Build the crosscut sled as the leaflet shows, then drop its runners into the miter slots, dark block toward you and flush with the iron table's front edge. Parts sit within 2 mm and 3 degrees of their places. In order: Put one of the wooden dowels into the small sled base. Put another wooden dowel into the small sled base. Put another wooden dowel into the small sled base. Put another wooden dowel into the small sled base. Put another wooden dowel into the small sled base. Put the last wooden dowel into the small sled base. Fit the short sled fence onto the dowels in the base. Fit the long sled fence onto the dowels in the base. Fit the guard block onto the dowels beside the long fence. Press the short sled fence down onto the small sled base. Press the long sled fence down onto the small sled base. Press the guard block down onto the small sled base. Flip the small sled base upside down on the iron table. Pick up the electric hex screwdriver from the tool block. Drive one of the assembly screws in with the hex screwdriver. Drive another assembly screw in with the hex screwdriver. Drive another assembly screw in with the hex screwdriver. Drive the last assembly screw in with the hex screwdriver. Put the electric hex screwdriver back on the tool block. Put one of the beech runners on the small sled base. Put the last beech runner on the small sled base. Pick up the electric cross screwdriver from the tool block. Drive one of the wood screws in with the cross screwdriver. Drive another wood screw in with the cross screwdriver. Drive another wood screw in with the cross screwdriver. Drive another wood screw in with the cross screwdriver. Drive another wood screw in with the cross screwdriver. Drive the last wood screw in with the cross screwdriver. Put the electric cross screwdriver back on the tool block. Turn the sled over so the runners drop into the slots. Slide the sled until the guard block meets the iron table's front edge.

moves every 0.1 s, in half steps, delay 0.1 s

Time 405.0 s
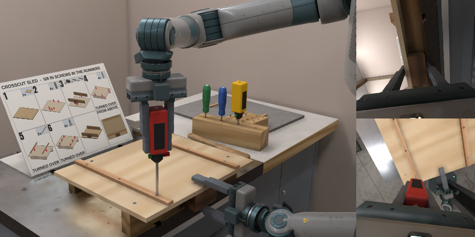C519 R491603499501600499591500541042e521541578 L514642525427500568500600500070e637615446

R504494500500358500500
R504494502499368502500
R504498502499424502500
R504502502500490500500
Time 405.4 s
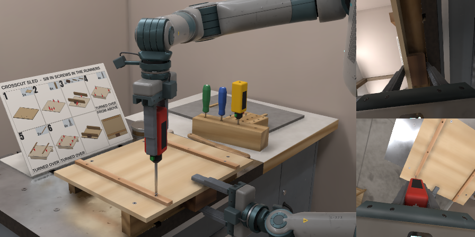C519 R491602499501600500533500594042e520537578 L514642525427500568500600500070e637615446

R503502499500546500500
R501500498500572500500
R502498496500584500500
R501498498500586500500
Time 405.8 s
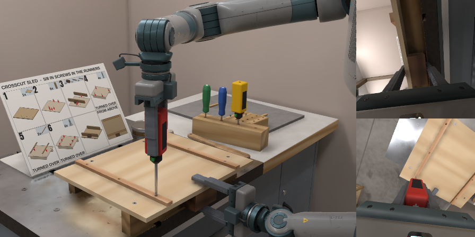C519 R491603499501600500541500591042e520538578 L514642525427500568500600500070e637615446

R501498498500586500500
R501500498500586500500
R501500498499586502500
R501502498499582502500
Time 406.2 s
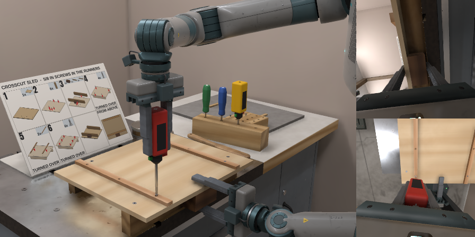C519 R490603498501600499581499559042e521540577 L514642525427500568500600500070e637615446

R501502498499558502500
R501502498500530500500
hold
hold
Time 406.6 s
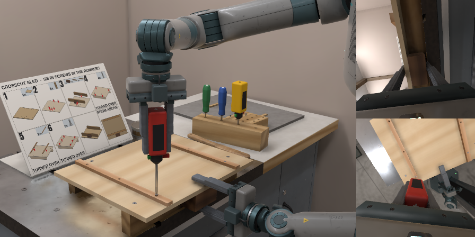C519 R490603498500600499597500524042e522543577 L514642525427500568500600500070e637615446

hold
R502508501
R502512501
R502518501
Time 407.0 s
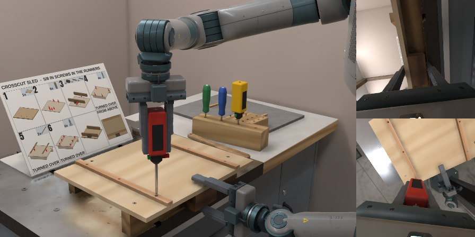C519 R490603498501600499597500523042e522543577 L514642525427500568500600500070e637615446

R503520499
R503522499
hold
hold
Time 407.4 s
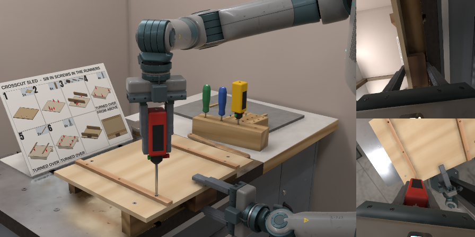C519 R490603498500600499597500523042e522543577 L514642525427500568500600500070e637615446

hold
R502520501
hold
hold
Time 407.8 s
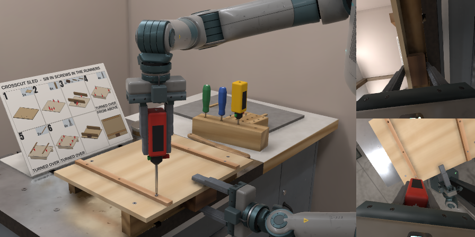C519 R490604498500600500597500524042e522543577 L514642525427500568500600500070e637615446

hold
hold
hold
hold
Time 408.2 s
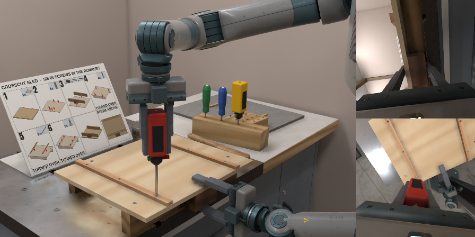C519 R490604498501600499597500524042e522543577 L514642525427500568500600500070e637615446

hold
hold
hold
R502508501
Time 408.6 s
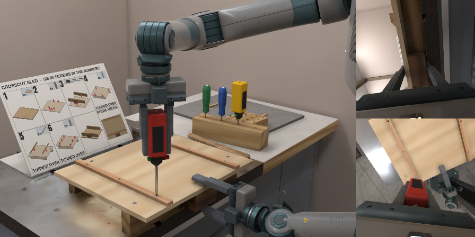C519 R490604498501600499597500524042e522543577 L514642525427500568500600500070e637615446

R502502501
R502496501
R503490499
R503482499
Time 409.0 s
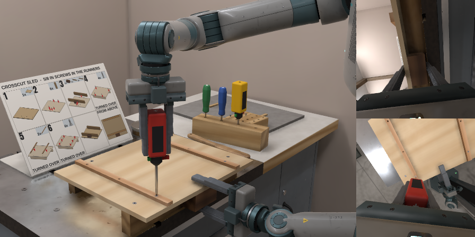C519 R490604498501600499597499524042e522543577 L514642525427500568500600500070e637615446

R503474499
R503466499
R504462504500498500500
R517450533500488500500
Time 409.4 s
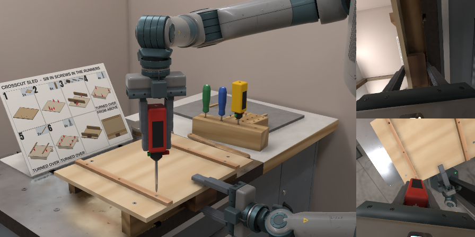C519 R490600498500600499597500524042e521542577 L514642525427500568500600500070e637615446

R531440567500478500500
R548442605500464500500
R561450627500458500500
R568456641501452498500
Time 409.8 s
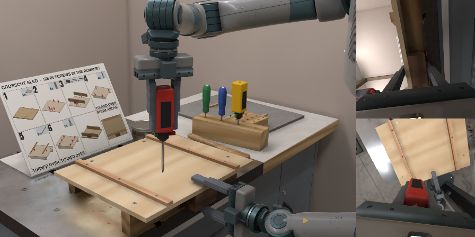C519 R495591510500600499593501537042e523537587 L514642524427500568500600500070e637615446

R568460644501452498500e562470639
R567460643501450498500e571454639
R567460643501450498500e582436640
R568458641501450498500e592440634
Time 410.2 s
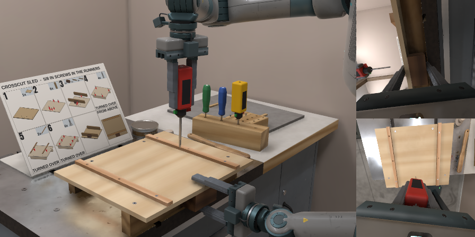C519 R506585535500600499578501562042e533532611 L514642525427500568500600500070e637615446

R569458642501452498500e602454623
R568460641501452498500e613470617
R568460641501450498500e622474609
R568460641501450498500e632474602
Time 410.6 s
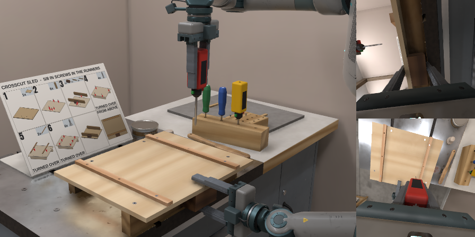C519 R518578560500600499557501582042e550523634 L514642525427500568500600500070e637615446

R568460641503450499500e636474591
R568460641503452499500e646478584
R566458641503452499500e649476573
R567458639501452498500
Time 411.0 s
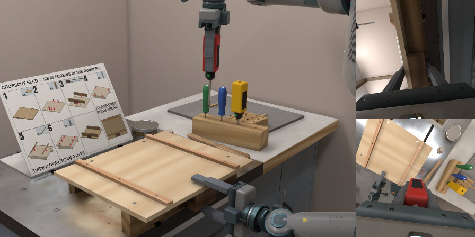C519 R529572585500600499530500595042e574519651 L514642525427500568500600500070e637615446

R567458639501450498500
R569460640501450498500
R567460639503450499500
R562462630502450501500
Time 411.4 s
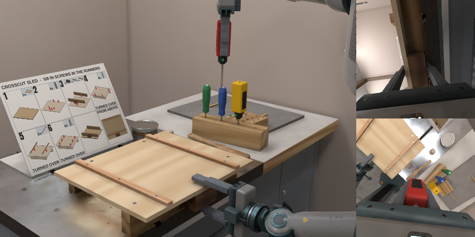C519 R540565610501600499501501600042e601515661 L514642525427500568500600500070e637615446

R559464624502448501500
R557468623502452501500
R560476626503458499500
R563496633503464499500
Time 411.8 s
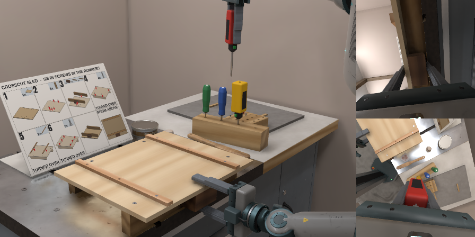C519 R550560632501600500471500596042e623513663 L514642525427500568500600500070e637615446

R563520633503466499500
R559556624502464501500
R552586609502460501500
R548608600502460501500
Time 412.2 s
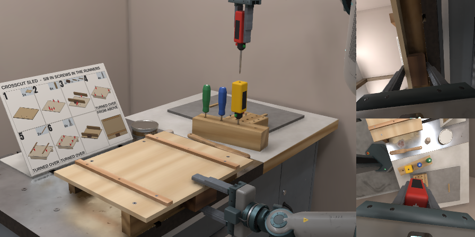C519 R560565655501600500452501588042e641512661 L514642525427500568500600500070e637615446

R544614594502462501500
R544616594502466501500e535502493
R544616591502468501500
R537606577502474501500
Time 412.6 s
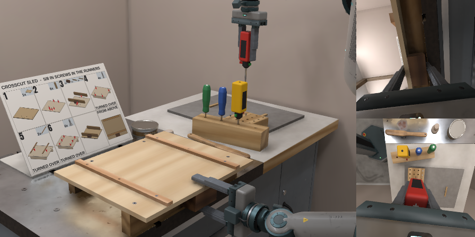C519 R568586672501600500433501574042e650510659 L514642525427500568500600500070e637615446

R529594557502480501500
R516574530502488501500
R506556510
R501532498
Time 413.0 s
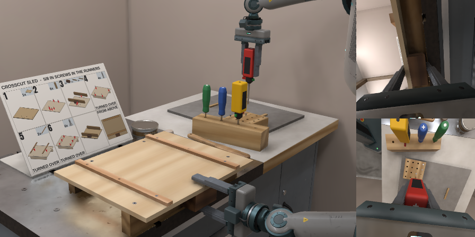C519 R572602682501600500425500566042e651511659 L514642525427500568500600500070e637615446

hold
hold
hold
hold
hold
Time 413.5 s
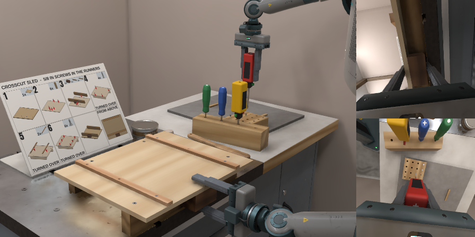C519 R572605682501600501425500566042e650512659 L514642525427500568500600500070e637615446

hold
R499494493
hold
hold
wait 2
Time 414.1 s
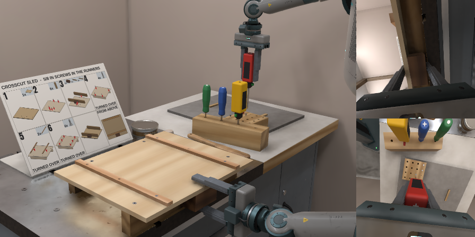C519 R572605681501600501425500566042e650512659 L514642525427500568500600500070e637615446

R497496492500498500500
R493496487500496500500
R493502487
R496510491503496499500
R500516496
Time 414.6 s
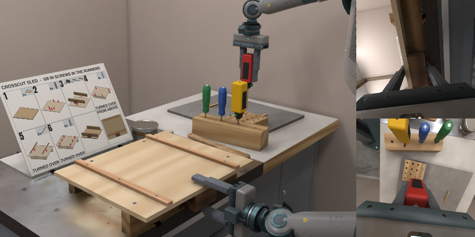C519 R571606680501600501424500565042e649512660 L514642525427500568500600500070e637615446

R500516496500500500500
R502512496499508502500
R502508496499520502500
R504504496500540500500
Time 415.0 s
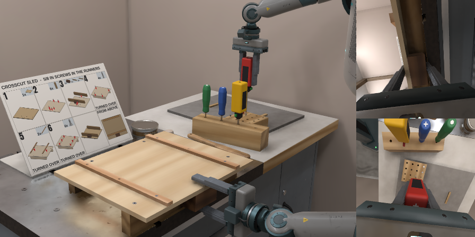C519 R571609680501600501425500566042e648513660 L514642525427500568500600500070e637615446

R503500495500560500500
R503500495500574500500
R503500495500578500500
R502500496500574500500
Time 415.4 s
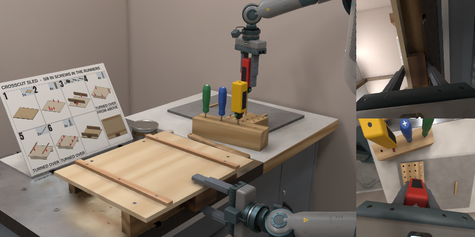C519 R571610680501600501453500588042e648512660 L514642525427500568500600500070e637615446

R502500496500562500500
R502498496500540500500
hold
R502496496502506501500
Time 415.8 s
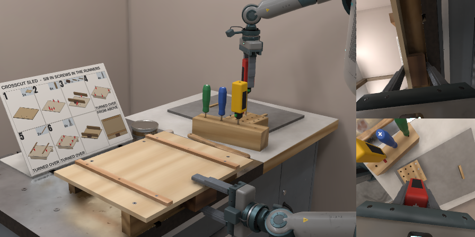C519 R571610679502600500485500599042e647512660 L514642525427500568500600500070e637615446

R502494496
R502492496
R501490498
R501488498
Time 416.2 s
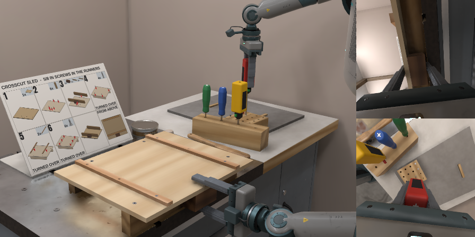C519 R571610679501600501486500599042e647512660 L514642525427500568500600500070e637615446

R502486496
R502482496
R502480496
R502478496
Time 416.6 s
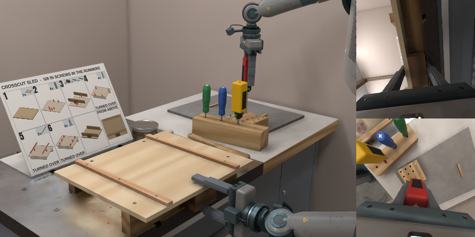C519 R571608679501600501486500599042e648512660 L514642525427500568500600500070e637615446

R502476496
R502470496
R501468498
R501474498
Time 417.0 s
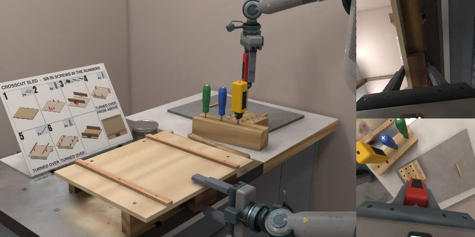C519 R571605679501600501486500599042e649511660 L514642525427500568500600500070e637615446

hold
hold
hold
R480450477e496506503
R459406452500502500500e487508504
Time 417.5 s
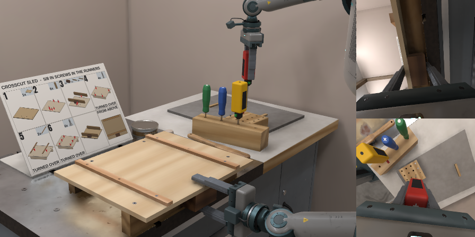C519 R571603679501600500486500599042e649511660 L514642525427500568500600500070e637615446

R437374430e470510507
R428374417500504500500
R422380411
R420382410498504499500
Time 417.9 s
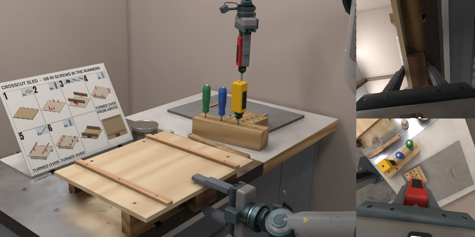C519 R562586670501600501488499599042e646512660 L514642525427500568500600500070e637615446

R418388409498504499500
R413398405498504499500
R405430396
R396466387500502500500
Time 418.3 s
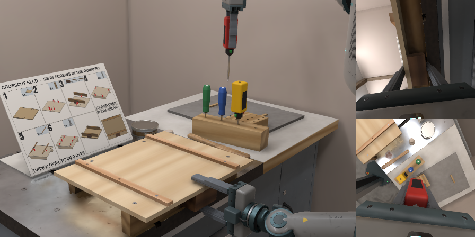C519 R548567655501600500490500600042e630514663 L514642525427500568500600500070e637615446

R392500381500504500500
R390518380500504500500e361512484
R390526380500504500500e361510475
R392528381
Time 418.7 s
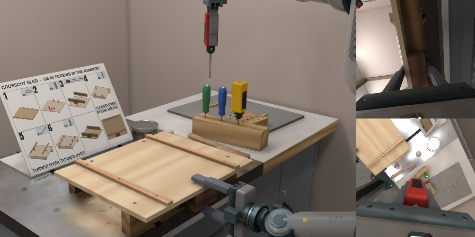C519 R529564635502600500492500600042e606516662 L514642525427500568500600500070e637615446

R392526381499504502500
R392528381499504502500
R392528381499504502500
R389528382501504503500
